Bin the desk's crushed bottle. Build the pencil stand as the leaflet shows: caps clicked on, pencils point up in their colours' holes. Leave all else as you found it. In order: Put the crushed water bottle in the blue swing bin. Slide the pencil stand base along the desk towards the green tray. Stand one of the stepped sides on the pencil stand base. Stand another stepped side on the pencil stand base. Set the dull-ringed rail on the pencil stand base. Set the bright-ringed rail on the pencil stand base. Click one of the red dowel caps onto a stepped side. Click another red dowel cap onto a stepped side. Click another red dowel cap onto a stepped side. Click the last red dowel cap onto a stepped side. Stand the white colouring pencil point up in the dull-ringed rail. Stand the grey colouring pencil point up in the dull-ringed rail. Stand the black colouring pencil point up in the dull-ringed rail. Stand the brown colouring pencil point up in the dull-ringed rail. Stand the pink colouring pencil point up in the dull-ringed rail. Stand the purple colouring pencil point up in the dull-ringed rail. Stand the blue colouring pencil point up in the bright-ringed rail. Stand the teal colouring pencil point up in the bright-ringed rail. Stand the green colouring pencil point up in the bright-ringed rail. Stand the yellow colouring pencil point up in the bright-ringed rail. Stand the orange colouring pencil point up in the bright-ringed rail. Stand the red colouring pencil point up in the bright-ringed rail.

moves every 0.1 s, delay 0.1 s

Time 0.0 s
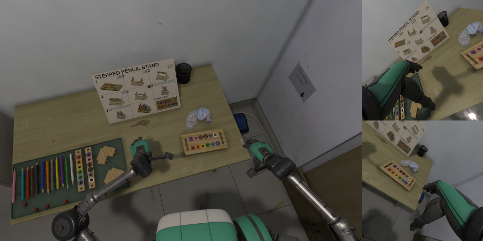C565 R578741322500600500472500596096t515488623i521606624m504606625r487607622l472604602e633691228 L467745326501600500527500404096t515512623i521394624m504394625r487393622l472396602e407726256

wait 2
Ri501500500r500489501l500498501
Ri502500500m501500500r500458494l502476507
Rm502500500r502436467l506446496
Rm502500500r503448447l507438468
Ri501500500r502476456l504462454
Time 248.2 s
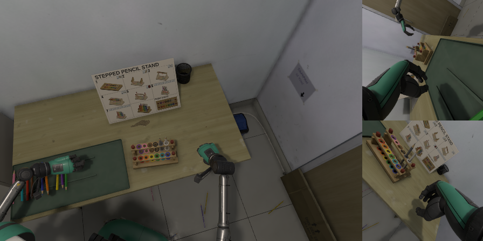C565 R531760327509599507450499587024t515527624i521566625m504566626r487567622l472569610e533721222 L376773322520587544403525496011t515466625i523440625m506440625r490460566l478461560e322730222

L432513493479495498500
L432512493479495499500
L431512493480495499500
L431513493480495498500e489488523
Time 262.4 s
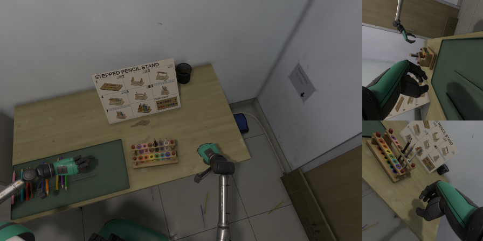C565 R531760326509599507450499587024t515527624i521566625m504566626r487567622l472569610e533721222 L382770323526578556404526508012t516466625i524439625m506439625r490460566l478461559e308709232

L435512492479494500500e499496485
L435511493480493500500e501501489
L433512493480493500500e502504494
L433513492479493500500e500501504
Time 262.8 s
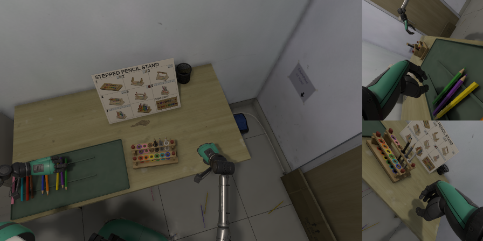C565 R531760327509599507450499587024t515527624i521566625m504566626r487567622l472569610e533721222 L355776318523591534404527492012t516466625i524439625m506439625r490460566l478461559e308708227

L434513492479494500500e497495513
L434512493479494500500e496492522
L440511494481494500500
L453509495485495501500
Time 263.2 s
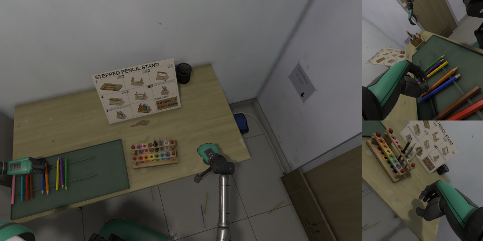C565 R531760327509599507450499587024t515527624i521566625m504566626r487567622l472569610e533721222 L328781314523597508406524476012t516466625i524439625m506439625r490460566l478461559e307706234

L468506497490497501500
L481503499494499501500
L490502500497499501500
L495501500
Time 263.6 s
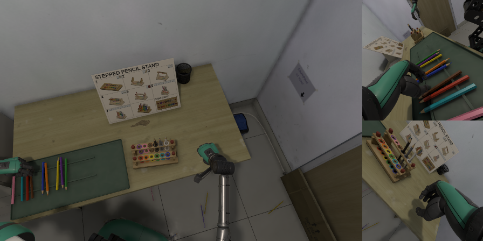C565 R531760327509599507450499587024t515527624i521566625m504566626r487567622l472569610e533721222 L319783312522597499406521472012t516466625i524439625m506439625r490460566l478461559e307705239

L498501499499500500500
hold
L500500500
hold
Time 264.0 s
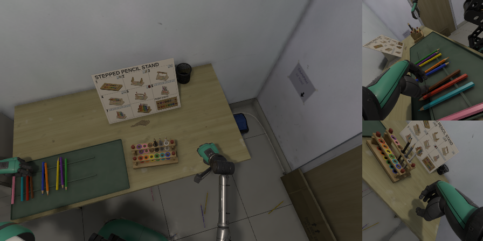C565 R531760327509599507450499587024t515527624i521566625m504566626r487567622l472569610e533721222 L318783312522597498407521471012t516466625i524439625m506439625r490460566l478461559e307705240

hold
L503508500500496500500
L505515500500493500500
L504514500
L502508500
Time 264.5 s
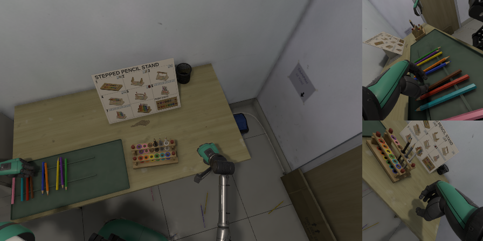C565 R531760327509599507450499587024t515527624i521566625m504566626r487567622l472569610e533721222 L319788312522597499408521465012t516466625i524439625m506439625r490460566l478461559e308707239

L499504500
L497504499t499501500
L497505498
L497505498t499504501
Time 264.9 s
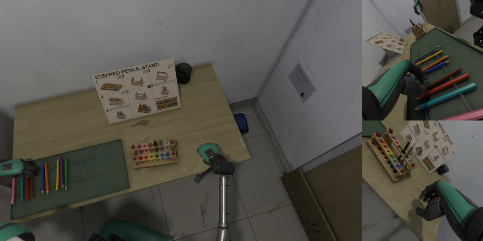C565 R531760326509599507450499587024t515527624i521566625m504566626r487567622l472569610e533721222 L319788312522598499408521465009t516463624i524439625m506439625r490460566l478461559e308707240

L497506498t498506501
L497507499t498508502
L497508499t498510502
L498509499t498512503
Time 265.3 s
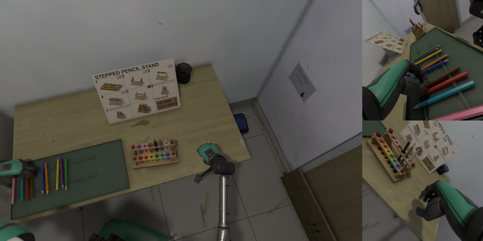C565 R532760326509599507450499587024t515527624i521566625m504566626r487567622l472569610e533721222 L318789312522597500408521465005t516460622i524439625m506439625r490460566l478461559e308707240

L498510498t497514503
L499511498t497510503i500503500m500503500
Lt498505503i500505500m500505500
Li500506500m500506500
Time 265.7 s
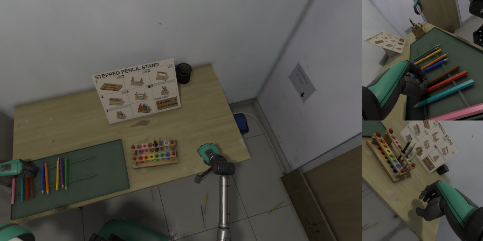C565 R532760326509599507450499586024t515527624i521566625m504566626r487567622l472569610e533721222 L317789312522597500408521466002t517458621i524441626m506441626r490460566l478461559e308708241

Li500506500m500506500
Lt498508504i500506500m500506500
Lt497507504i499506499m500501499
hold
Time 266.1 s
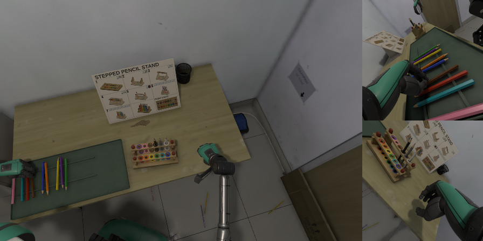C565 R532760326509599507450499587024t515527624i521566625m504566626r487567622l472569610e533721222 L318789312523597500408521466000t518453621i525445627m507446626r490460566l478461559e309708241

Lt497505504
Lt497505503
Lt497508502i499506498
Lt498504501i498508498m500505499r500500499l501500499
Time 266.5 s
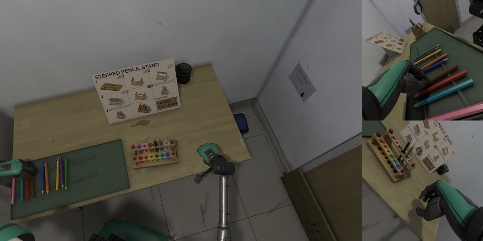C565 R532760326509599507450499586024t515527624i521566625m504566626r487567622l472569610e533721222 L317789312523597499408521466000t518451622i525444627m507445625r490460566l478461559e309708241

Lt498503501r500500497l501500497
Li498509497
Lr500500497
Lr500500497l500500498
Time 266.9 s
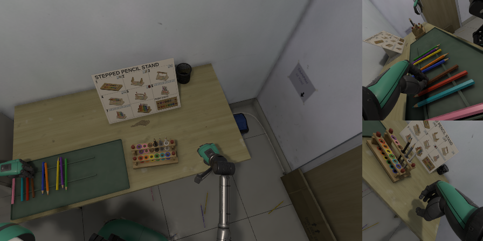C565 R532760326509599507450499587024t515527624i521566625m504566626r487567622l472569610e533721222 L317789312523597499408521466000t518452622i526446627m507447626r490460563l479461556e309708241

hold
Lr500499498l500499498
Li497507498m499503498
Lt498506502i498504499m499501499r500499500l501500500
Lt497511502i498498499m500496499r500500502l500500502
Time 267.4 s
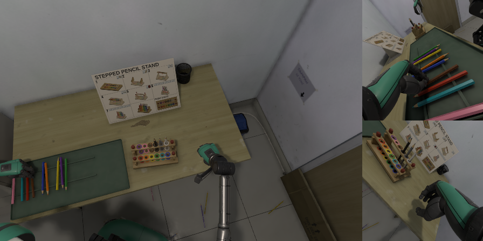C565 R532760326509599507450499587024t515527624i521566625m504566626r487567622l472569610e533721222 L317789312523597499408521466000t518452622i526446627m507446626r490459560l478460554e309708241

Lt497515503i499494499m500493500
Lt497517503i500491500m500493500r500500502l500500502
Lt497520504i500495499r500500502l500500502
Lt496523505i499498499r500500502
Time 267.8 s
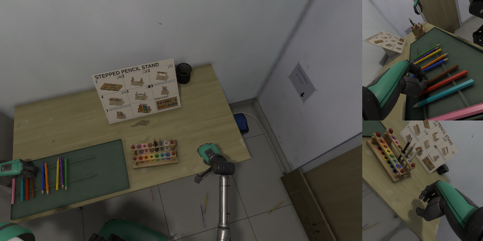C565 R532760326509599507450499587024t515527624i521566625m504566626r487567622l472569610e533721222 L318790312523597499408521466000t518453620i525439626m506440625r490459563l478460556e309708241

Lt495525506r500500502l500500502
L498507498t495526507r500500502
L498501498t494528506
L498495498t494529506
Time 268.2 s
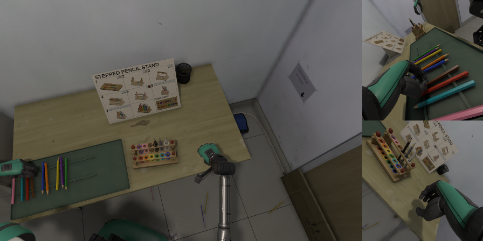C565 R532760326509599507450499587024t515527624i521566625m504566626r487567622l472569610e533721222 L318789312522598499408520466015t515469624i524438625m506439625r490459565l478460559e308708240

L500489500t497513502r500500501l501501501
L500483500t501492499
L501486499t503485498
L501491499
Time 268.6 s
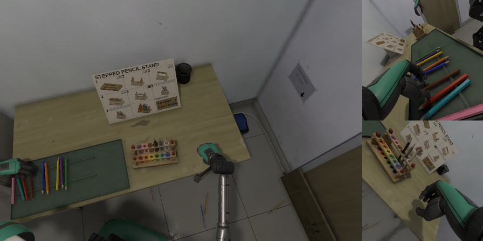C565 R531760327509599507450499587024t515527624i521566625m504566626r487567622l472569610e533721222 L317784312522598499408520465021t514475625i524438625m506439625r490460566l479461560e307705238

L500496500t501493499
hold
hold
L500499500
